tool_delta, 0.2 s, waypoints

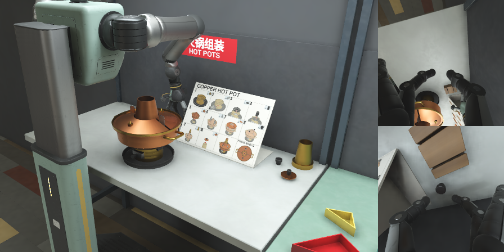R -34 669 1656, 18 98 -1, -57 12 81, 44, tips 0 -32 145, 23 103 129, 0 30 147, -23 102 129. L -405 424 1829, 1 100 0, 81 -1 58, 21, tips 0 20 145, 23 -102 129, 0 -19 146, -23 -103 129. Base. Camera 748, 0 40 92, 100 -1 0

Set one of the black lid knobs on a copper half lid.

R500501515500500501501t500500500i500500500m500500500r500500500 L500500500500500500501t500500500i500500500m500500499r500500500 B500500500
